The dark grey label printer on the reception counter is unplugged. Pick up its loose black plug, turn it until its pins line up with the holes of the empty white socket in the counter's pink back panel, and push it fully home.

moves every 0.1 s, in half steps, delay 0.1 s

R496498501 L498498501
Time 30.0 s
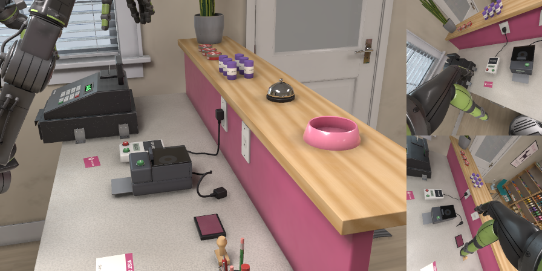C522 R452533512500600500553500585096t515488623i521606624m504606625r487607622l472604602e411547464 L379564558500600500446501416096t515512623i521394624m504394625r487393622l472396602e297543561

R496504501e500506500 L498504501
R498516499e500520500 L496518499e502518499
R498532499e503534497 L496534499e500532500
R496546499e506546487 L498544499e499540502
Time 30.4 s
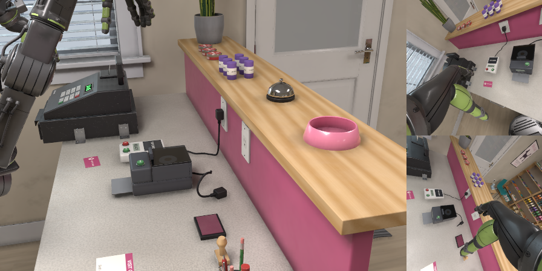C522 R452536512500600500553500585096t515488623i521606624m504606625r487607622l472604602e411549464 L379567558500600501446501416096t515512623i521394624m504394625r487393622l472396602e297545561

R496548501e506548485 L498548501e499544502
R498544501e504544493 L498544501e499542502
R498538501e501540498 L498538501e502540501
R496532501e498536506 L496532501e503538497
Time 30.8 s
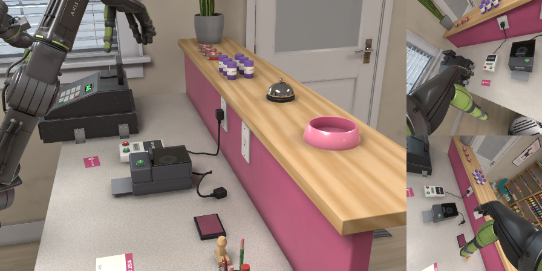C522 R452547512500600500553500585096t515488623i521606624m504606625r487607622l472604602e412559461 L379577558500600501446501416096t515512623i521394624m504394625r487393622l472396602e297554562

R496518501e492528523 L496520501e504534493
hold
R498498501
hold
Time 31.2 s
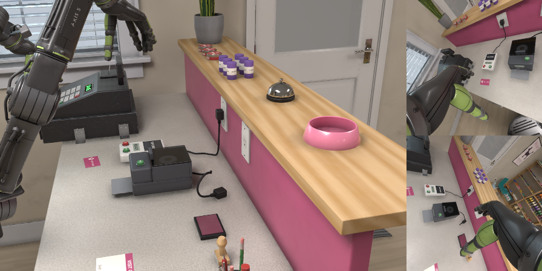C522 R451551512500600501553500585096t515488623i521606624m504606625r487607622l472604602e411565464 L379581558500600500446501416096t515512623i521394624m504394625r487393622l472396602e297561561

hold
hold
hold
Ri501500500r500494501l500499500
Ri502500500m501500500r500467498l502482507
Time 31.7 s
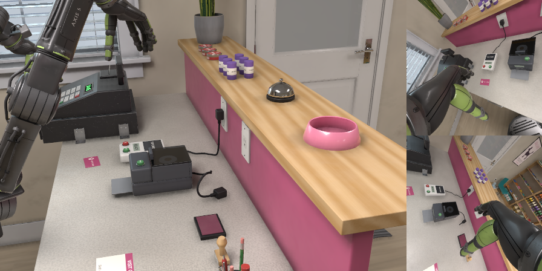C522 R452551511500600500553500585096t515488623i521606624m504606625r487607622l472604602e411565464 L379581558500600501446501416096t515512623i521394624m504394625r487393622l472396602e297561561

Rm502500500r502438474l505451500
Rm502500500r502445453l507438474
Ri501500500r503470452l505457455
Rl503484459
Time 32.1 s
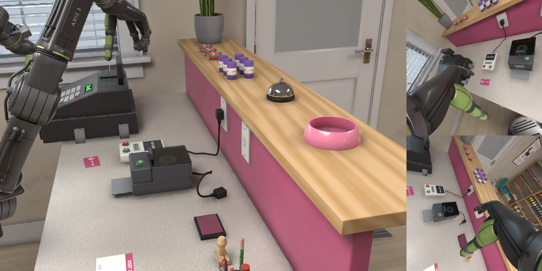C522 R451551512500600500553500585096t515488623i523606624m506606625r489546597l476554602e411565464 L379581558500600501446501416096t515512623i521394624m504394625r487393622l472396602e297561561

Rl500499480
hold
R501504504t500510501i500486501m500489500r500500496l500501498
R511518512501498498500t500512501i500485501m500488500
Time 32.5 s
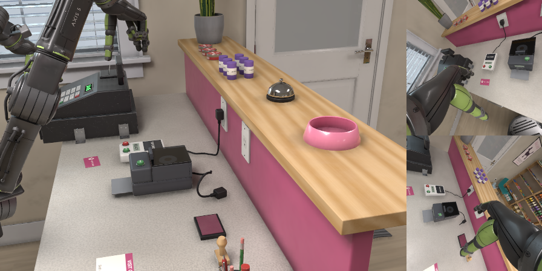C522 R451551512500600500553500585096t515488623i524605625m506606625r490540570l478538561e411565464 L379581558500600501446501416096t515512623i521394624m504394625r487393622l472396602e297561561

R524534517499494498500t500513501i500487500m500488500
R535548522499492498500t500512500i500489500m500488500
R543560531499490496500t500513500i500489500m500488500
R550570537499488496500t500512500i500495500m500488500
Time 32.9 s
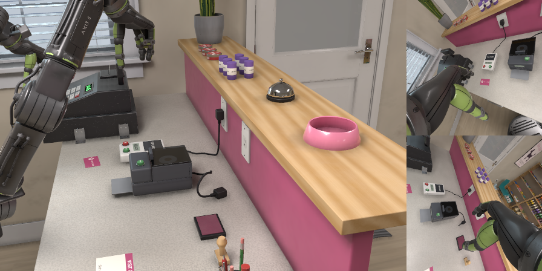C522 R457558515501600500550500587072t515503624i524588625m506591625r490540566l478539560e416569461 L379581558500600501446501416096t515512623i521394624m504394625r487393622l472396602e297561561

R552576538499488496500t500504500i500496500m500495500
R552578536499488496500t500503500m500496500
R551578533500486494500t501511499i500493499m500495499r500501499l501500499
R551578533498486493500t500502500i500499500m500498500l501500500
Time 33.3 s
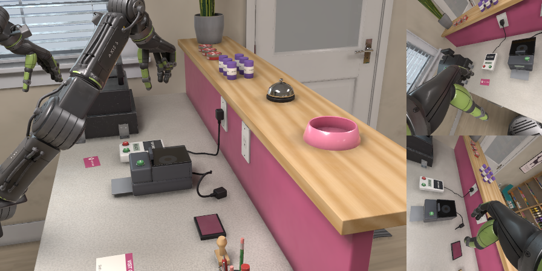C522 R469575523505600499542499591054t515512624i524580626m506581625r490540566l478539560e425577458 L379581558500600501446501416096t515512623i521394624m504394625r487393622l472396602e297561561

R551578533498486493500
R551580533500486494500
R551580533500484494500
R550580531498484493500
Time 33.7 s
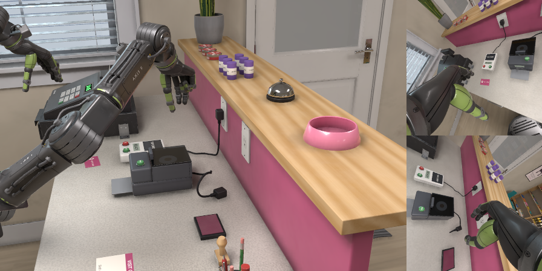C522 R482595531510599498530499595049t515515624i524579626m506579625r490541566l479539560e434588460 L379581558500600501446501416096t515512623i521394624m504394625r487393622l472396602e297561561

R548580528498484493500
R547582526500484494500
R547582526500482494500
R545584525498482491500
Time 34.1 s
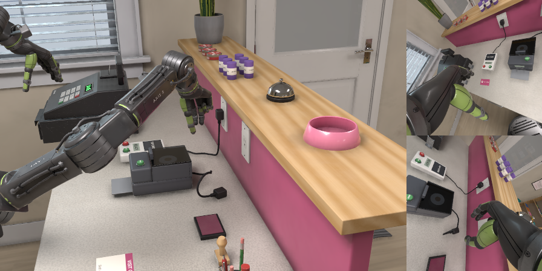C522 R494614537515599498518499598050t515515624i524579626m506579625r490541566l479539560e439595465 L379581558500600501446501416096t515512623i521394624m504394625r487393622l472396602e297561561

R542582522498482491500
R539578517498482493500
R534570514499486496500
R526560510
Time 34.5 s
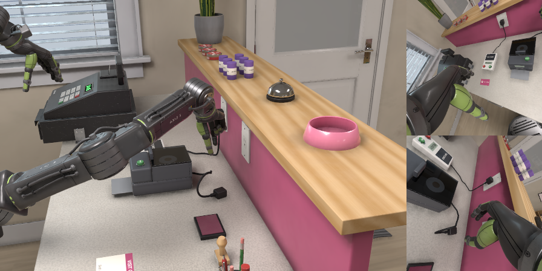C522 R503630542519598499505500600050t515515624i524579626m506579625r490541566l479539560e442601470 L379581559500600501446501416096t515512623i521394624m504394625r487393622l472396602e297561561

R519546505501500498500
R512532503
R506520502 L496498499
hold
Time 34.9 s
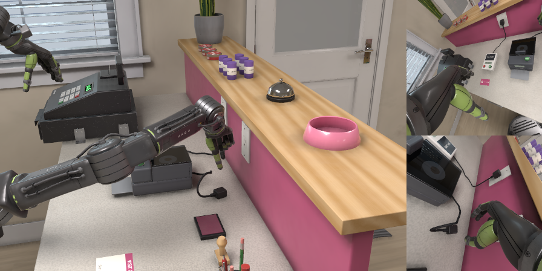C522 R508642544521598499503500600050t515515624i524579626m506579625r490541566l479539560e444606473 L379581559500600500446500416096t515512623i521394624m504394625r487393622l472396602e297561561

hold
hold
hold
hold
R494496498
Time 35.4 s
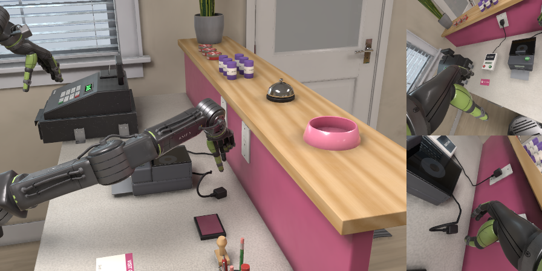C522 R509643544521598499503500600050t515515624i524579626m506579625r490541566l479539560e444607474 L379581559500600500446500416096t515512623i521394624m504394625r487393622l472396602e297561561

R494494498
hold
hold
R498510499
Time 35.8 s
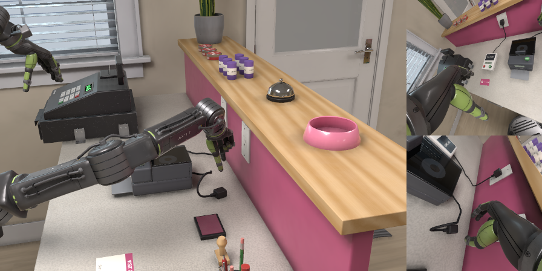C522 R509643544521598499503500600050t515515624i524579626m506579625r490541566l479539560e444606473 L379581559500600500446500416096t515512623i521394624m504394625r487393622l472396602e297561561

R500524500
R502534499
R504540499
R504542499500498500500
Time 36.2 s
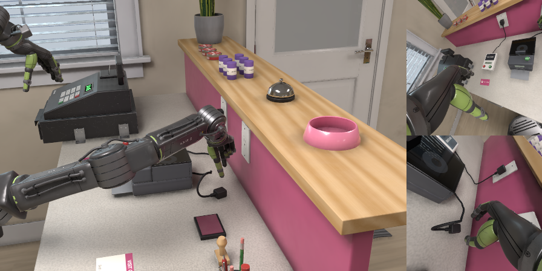C522 R510649544521598499503500600050t515515624i524579626m506579625r490541566l479539560e445609473 L379581559500600500446500416096t515512623i521394624m504394625r487393622l472396602e297561561

R502540501500494500500
R498540499501490498500
R495540496501484498500
R493536496500484500500
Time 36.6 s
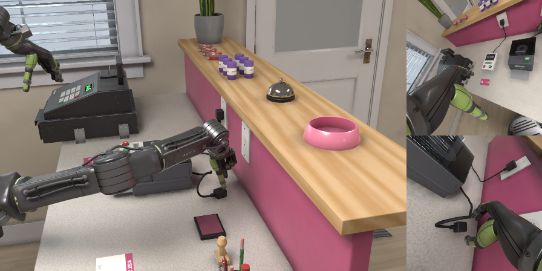C522 R510659544521598500497500600050t515515624i524579626m506579625r490541566l479539560e446613473 L379581559500600500446500416096t515512623i521394624m504394625r487393622l472396602e297561561

R490532497500486500500e501510502
R486524498
R486514498500496500500
R492506498
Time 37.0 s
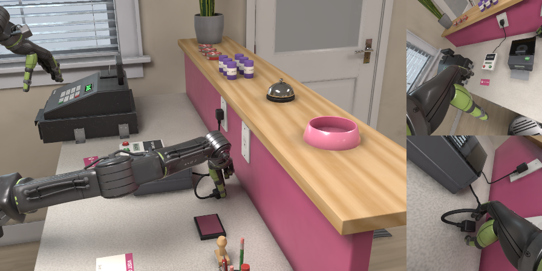C522 R509666543521598502489500599049t515515624i524579626m506579625r490541566l479539560e446615472 L379581559500600500446500416096t515512623i521394624m504394625r487393622l472396602e297561561

hold
hold
Rt500504500i500495500m500495500
hold
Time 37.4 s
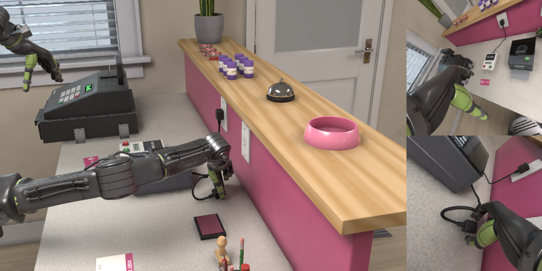C522 R509666543521598503488500599049t515515624i524579626m506579625r490541566l479539560e446616472 L379581559500600500446500416096t515512623i521394624m504394625r487393622l472396602e297561561

Rt500504500i500495500m500495500
Rt500504500i500495500m500495500
Rt500504500i500494500m500495500
Rt500504500i500494500m500495500
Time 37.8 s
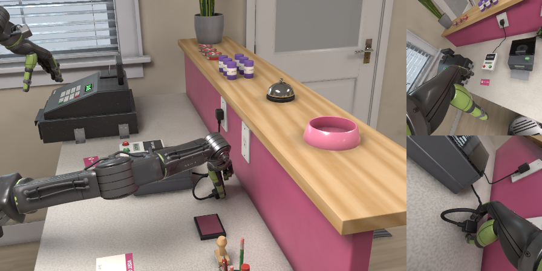C522 R508666543521598502488500599037t515520624i523572626m506572625r490541566l479539560e446616472 L379581559500600500446500416096t515512623i521394624m504394625r487393622l472396602e297561561

R496496499t500504500i500494500m500495500
Rt500505500i500494500m500495500
Rt499500500i500494500m500499500
Ri500494500
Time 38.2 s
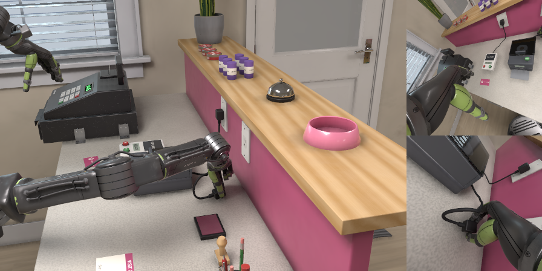C522 R508666543521598502488500599029t515522625i524565626m506568626r490541566l479539560e446616472 L379581559500600500446500416096t515512623i521394624m504394625r487393622l472396602e297561561

Rt500511498i500495499m500494498l500500499
Rt502526493i498489496m500487495r500500498l500500497
Rt503529492i498488495m500487495r500500497
Rt503530491i498486495m500486495r500500497
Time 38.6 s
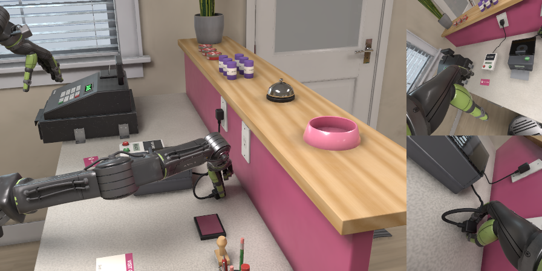C522 R508666543521598502488500599025t514524624i524563626m506565625r490540564l479540557e446616472 L379581559500600500446500416096t515512623i521394624m504394625r487393622l472396602e297561561

Rt504531489i498485494m499485494r500500497l501501498
Rt504531489i497484494m499486494r500500497l501501498
Rt504532488i496482494m500486494l501501498
Rt504532488r500501497l500500498
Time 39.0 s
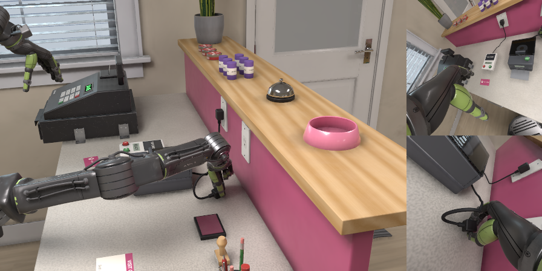C522 R508666543521598502488500599021t514527624i525564626m505561624r490540561l479540555e446616472 L379581558500600500446500416096t515512623i521394624m504394625r487393622l472396602e297561561

Rr500500498
Rt503523493i497487496m500493497r501500500l501500500
Rt502505498i498500498m500504499r500500502l501499503
Rt501493500i499509499m500512500r500500506l500499504
Rt501490500i498510499m501513500
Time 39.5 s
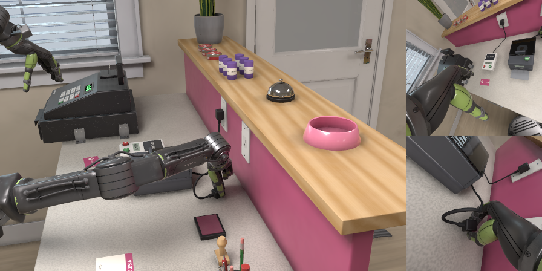C522 R508666543521598502488500599022t514527624i525566626m506563625r491541560l479540555e446616472 L379581559500600500446500416096t515512623i521394624m504394625r487393622l472396602e297561561

Rt500489501i498508500m501512501r500500504l500500503
Rt500495501i499506500m500505501
Rm500500501
R496498499500498500500t500501500
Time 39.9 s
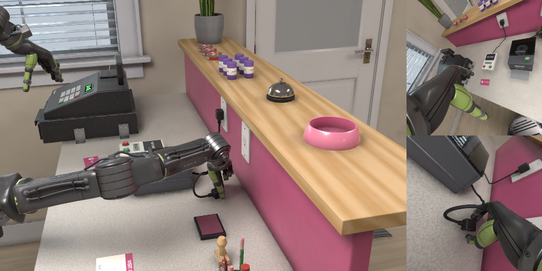C522 R508666543521598502488500599045t515517625i523577625m506577625r490540566l479540559e446616472 L379581558500600500446500416096t515512623i521394624m504394625r487393622l472396602e297561561

R496498499500486500500i500500499
R494498498500472500500i500499500
R492500498498466499500i500498500
R490494497501466498500
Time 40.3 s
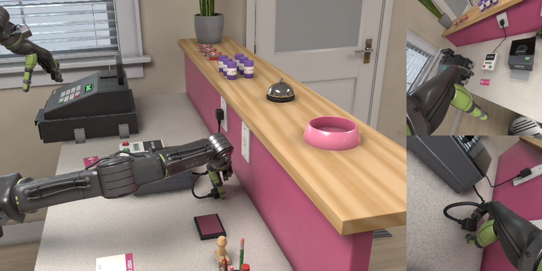C522 R508667543520598505477500597043t515518624i523578625m506575626r490540566l479540559e446616475 L379581558500600501446501416096t515512623i521394624m504394625r487393622l472396602e297561561

R492492498501480498500
Ri501499501
hold
R497496497500500500500i501499500
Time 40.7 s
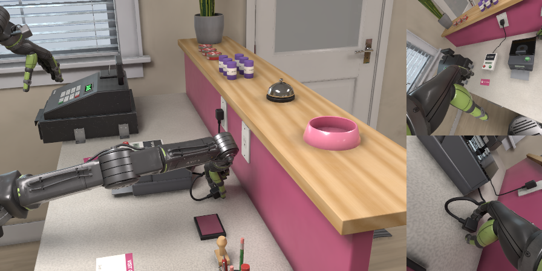C522 R507666543520598508462500593043t515518624i523576625m506575626r490540566l479540559e446615481 L379581559500600500446500416096t515512623i521394624m504394625r487393622l472396602e297561561

Ri500499500
hold
Ri500499500e498496506
R490494499
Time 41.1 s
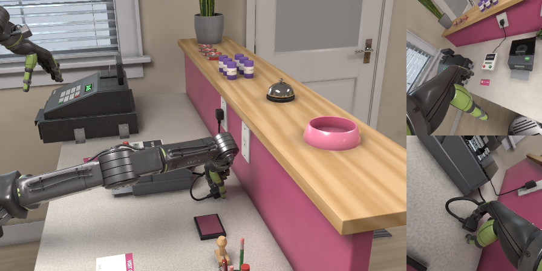C522 R507666543520598508462500593042t515518624i524575626m506575626r490540566l479540559e446615481 L379581558500600500446501416096t515512623i521394624m504394625r487393622l472396602e297561561

R485492500
R488494499500498500500
hold
hold
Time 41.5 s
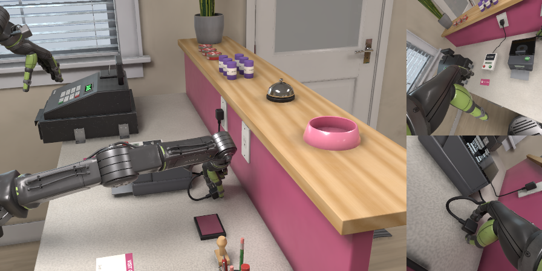C522 R506666543520598508462500592042t515518624i524574626m506575626r490540566l479540559e445613480 L379581558500600500446500416096t515512623i521394624m504394625r487393622l472396602e297561561

Rt500505500i500494500m500494500
hold
Rt500505500i500494500m500494500
Rt500504500i500494500m500494500
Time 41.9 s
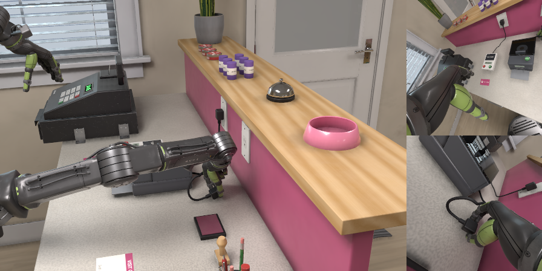C522 R506666543519598508461500592033t515522624i524569626m506570626r490540566l479540559e445613480 L379581559500600500446500416096t515512623i521394624m504394625r487393622l472396602e297561561

R496496499t500504500i500494500m500494500
Rt500501500i500498500m500494500
Rt500503499i499497499m500498499
Rt501519495i498490497m499491496r500500499l500500499
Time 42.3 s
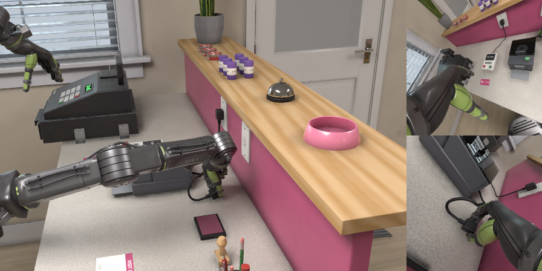C522 R506666543519598508461500592028t515523625i524565626m507565626r490540566l479540559e445613480 L379581559500600500446500416096t515512623i521394624m504394625r487393622l472396602e297561561

Rt503533489i498483495m499485493r500500497l500500497
Rt505542482i497478491m499480490
Rr500500497
Rr500500497l501501498
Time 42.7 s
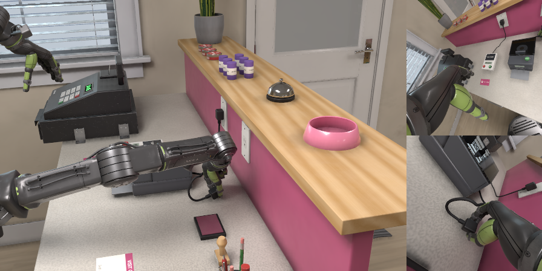C522 R506666543519598508461500592024t515525624i524564626m507564625r490540563l479540557e445613480 L379581559500600500446500416096t515512623i521394624m504394625r487393622l472396602e297561561

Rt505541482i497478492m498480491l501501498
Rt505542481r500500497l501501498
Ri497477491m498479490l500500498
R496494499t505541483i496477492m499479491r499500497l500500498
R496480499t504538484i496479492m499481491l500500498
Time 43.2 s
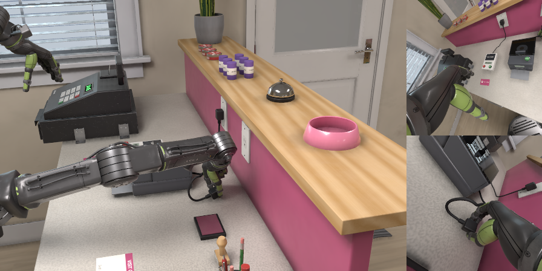C522 R506666543519598508461500592024t515525624i525564626m505564625r491540559l479541553e445613480 L379581559500600500446500416096t515512623i521394624m504394625r487393622l472396602e297561561

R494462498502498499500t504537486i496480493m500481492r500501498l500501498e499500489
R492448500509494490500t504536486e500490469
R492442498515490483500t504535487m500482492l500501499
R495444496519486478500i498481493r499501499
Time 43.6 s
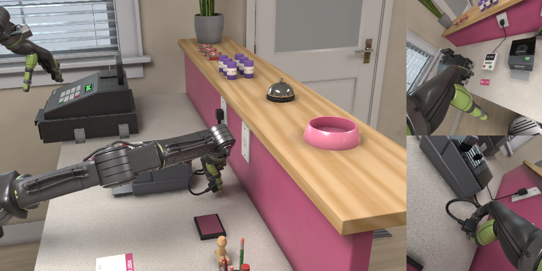C522 R505658543524596513459498591024t515525625i523563626m508563626r490541557l478541551e445611476 L379581559500600500446500416096t515512623i521394624m504394625r487393622l472396602e297561561

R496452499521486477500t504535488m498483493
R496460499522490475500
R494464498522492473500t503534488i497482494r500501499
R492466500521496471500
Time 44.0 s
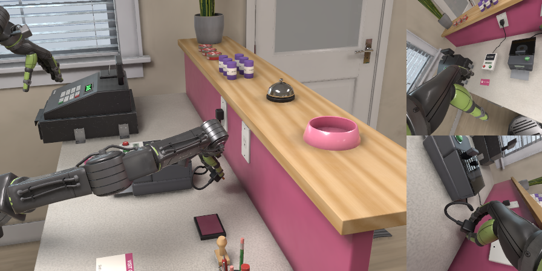C522 R506648543539587530450493586024t515524625i525563626m508563626r490542556l478542551e444609465 L379581559500600500446500416096t515512623i521394624m504394625r487393622l472396602e297561561

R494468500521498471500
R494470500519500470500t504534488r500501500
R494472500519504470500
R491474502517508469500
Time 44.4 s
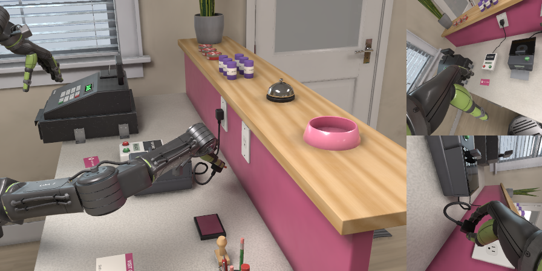C522 R506641544557570542448492585024t514524625i525563626m508563626r490543556l478542551e443612451 L379581558500600500446500416096t515512623i521394624m504394625r487393622l472396602e297561561

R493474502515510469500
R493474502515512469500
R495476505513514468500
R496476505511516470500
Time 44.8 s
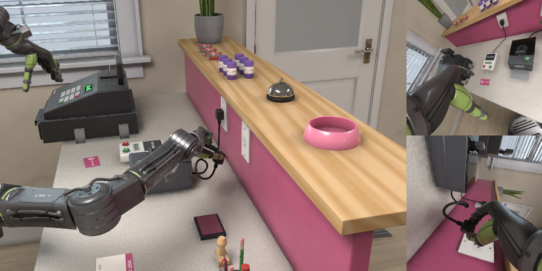C522 R506635544575549543453493588024t514524625i525563626m508563626r490543556l478542551e441618442 L379581558500600500446500416096t515512623i521394624m504394625r487393622l472396602e297561561

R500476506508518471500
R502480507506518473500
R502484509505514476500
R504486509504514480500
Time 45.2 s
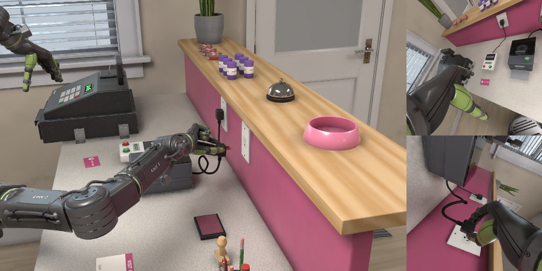C522 R507630545589530535464497593024t514524625i525563626m508563626r490543556l478542551e440618440 L379581558500600500446501416096t515512623i521394624m504394625r487393622l472396602e297561561

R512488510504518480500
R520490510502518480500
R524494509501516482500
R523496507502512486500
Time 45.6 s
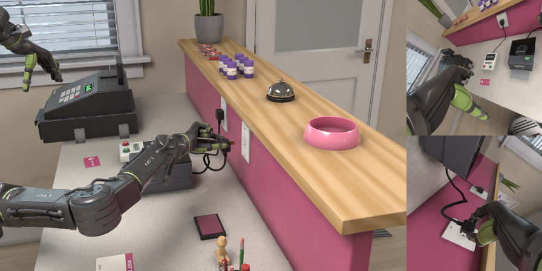C522 R511628547596516524476500597024t514524625i525563626m508564626r490543556l478542551e441619443 L379581558500600501446501416096t515512623i521394624m504394625r487393622l472396602e297561561

R512496503
R502496501
hold
hold
R502494501502500501500
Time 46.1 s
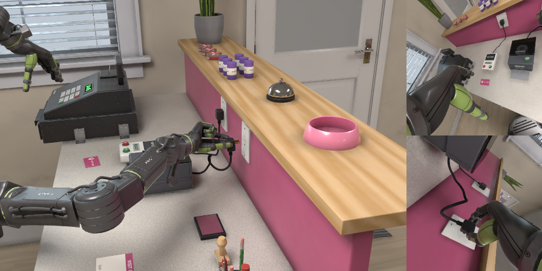C522 R513628548597512520479500598024t514524625i525563626m508564626r490543556l478542551e442619445 L379581558500600501446501416096t515512623i521394624m504394625r487393622l472396602e297561561

R506494502505498504500
R510494503507496506500
R512492503504498507500
R513492504503500505500
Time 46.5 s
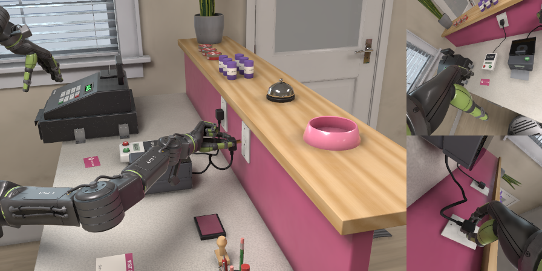C522 R515627548597514522478497597024t514524625i525563626m508564626r490543556l478542551e442618446 L379581558500600500446500416096t515512623i521394624m504394625r487393622l472396602e297561561

R513494504t506534488
R514498502
R510496503
R504496501
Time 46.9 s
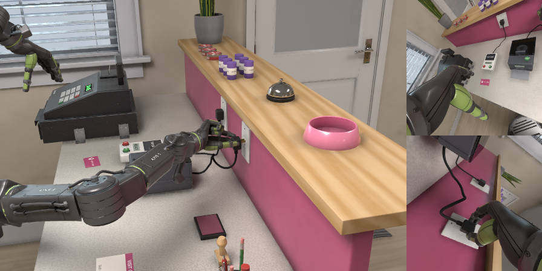C522 R519627549596516523478495597024t515524625i525563626m508563626r490543556l478542551e443616448 L379581558500600500446500416096t515512623i521394624m504394625r487393622l472396602e297561561

R500496500
hold
hold
R498496499500498500500t505538485i496480492m498481490
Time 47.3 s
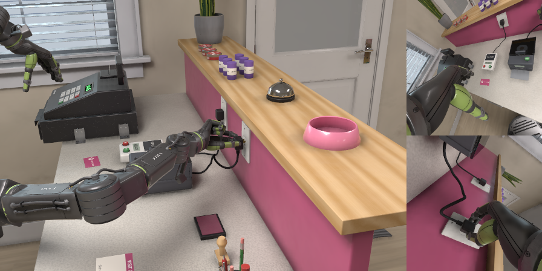C522 R520627549596516523478495597024t515524625i525563626m508563626r490543556l478542551e443616449 L379581558500600500446500416096t515512623i521394624m504394625r487393622l472396602e297561561

R500496500t506543481i495477491m497478489
R502494501499498502500t506544480i495477490
R504496501m499478489
R502494501i499475490m505481490
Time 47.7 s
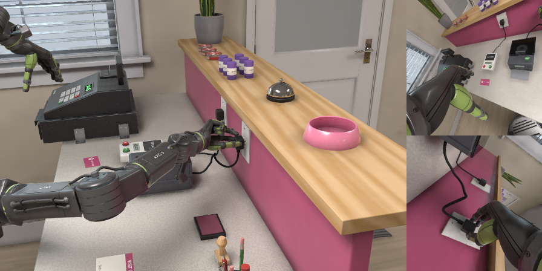C522 R520627549596517524477495597022t516525625i520564626m499560625r490543556l478542551e443615449 L379581558500600500446500416096t515512623i521394624m504394625r487393622l472396602e297561561

R502498501
R504498499t502543481
R506498500
R508498500t500544481
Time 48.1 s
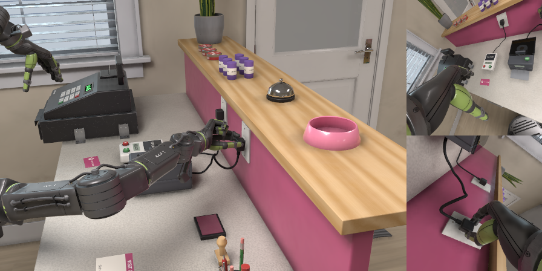C522 R522627550596517524476495597023t518524625i519563626m507561626r490543556l478542551e443614451 L379581558500600500446501416096t515512623i521394624m504394625r487393622l472396602e297561561

R512498501
R516498501t499544480
R521498500
R525500501t498544480
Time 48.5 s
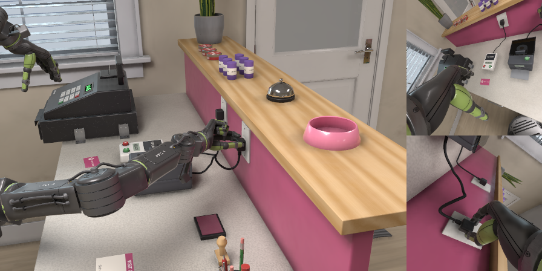C522 R522627550595517525476495597023t518524625i519562626m507561625r490543556l478542551e443614451 L378581558500600501446501416096t515512623i521394624m504394625r487393622l472396602e297561561

R527500501t502545480i501477490
R527498501500502500500
hold
hold
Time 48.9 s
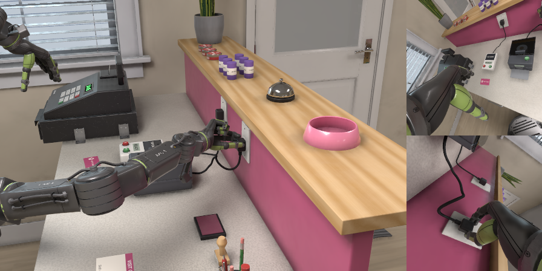C522 R522627550595518525475495597023t520524625i523562626m509561625r490543556l478542551e443613452 L378581558500600501446501416096t515512623i521394624m504394625r487393622l472396602e298561561

R527502499
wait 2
R531502500
R533504501
R535504500
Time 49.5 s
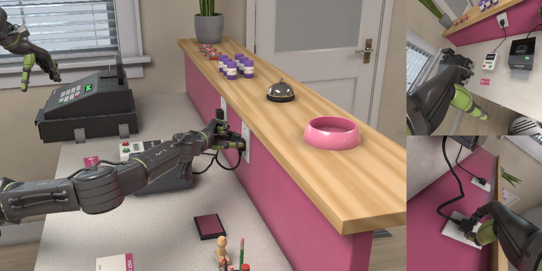C522 R522627550595518525476495597023t520524625i523562626m509561625r490543556l478542551e443613452 L378581558501600501446501416096t515512623i521394624m504394625r487393622l472396602e298561561

R539504501
hold
hold
hold
R530504498t500543482i497480492m496483492
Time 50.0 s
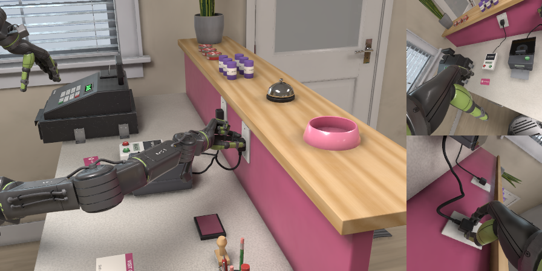C522 R523627550595518525475495597023t520523625i523561625m509561625r490543556l478542551e443612453 L378581558501600501446501416096t515512623i521394624m504394625r487393622l472396602e298561561

R521502498t499541484i497481493m496484493
R511500499t499539485i498482493
R498498501t500535487i497479493m500497499
R489496501t503531488m501502501
